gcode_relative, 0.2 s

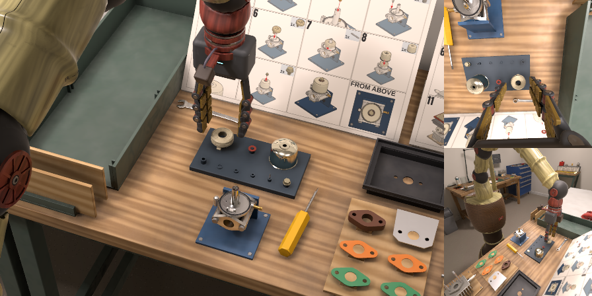R 722 -112 66, 1 -1 -100, 10 100 -1, 56. Base. Camera -183 -324 947, 68 16 -71, 25 -97 2

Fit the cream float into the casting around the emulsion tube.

G91 G1 X-1.3 Y0.3 Z-11.6
